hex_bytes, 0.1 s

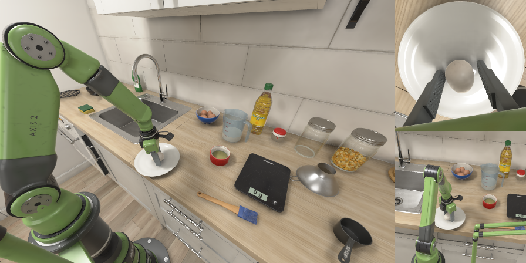R -175 477 435, 9 100 2, 21 0 -98, 58. Camera 1401, 0 60 80, 100 0 0

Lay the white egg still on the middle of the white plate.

8047FF7CD800800800706
